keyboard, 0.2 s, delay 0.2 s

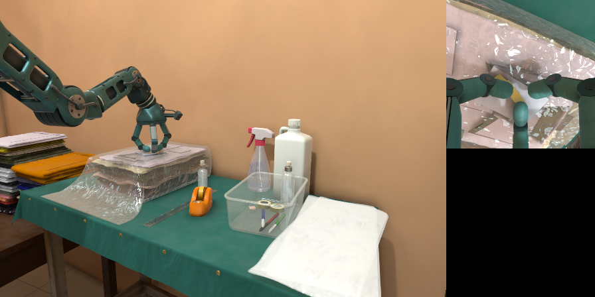R -225 229 1033, 2 100 1, -67 2 -74, 20, tips 0 -19 136, 16 9 136, -16 9 137. Camera 351, 0 21 98, 100 0 0

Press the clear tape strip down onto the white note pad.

> f2
